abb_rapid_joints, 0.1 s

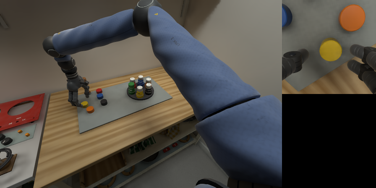R joints 109 0 -111 83 -72 22 22, 780 182 924, -1 1 -100, -87 50 1, 70, tips 0 -47 177, 15 45 178, -15 45 178. Torso joints 607. Base. Camera 139 -27 1433, 73 -23 -64, -30 -95 0
MoveAbsJ [109.5,0.5,-110.8,82.7,-71.6,22.2,22.1], vmax, fine, tool0;
g_MoveTo 69.5;
Set_thumb [0.0,-46.8,176.9];
Set_index [15.2,45.3,177.8];
Set_middle [-15.2,45.1,178.0];
Set_torso [607.3];
Set_base [0.0,0.0,0.0];

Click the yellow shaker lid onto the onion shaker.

MoveAbsJ [109.1,0.5,-110.8,83.0,-71.4,21.8,22.2], vmax, fine, tool0;
g_MoveTo 60.1;
Set_thumb [0.0,-37.8,176.9];
Set_index [15.2,37.3,177.8];
Set_middle [-15.2,37.1,178.0];
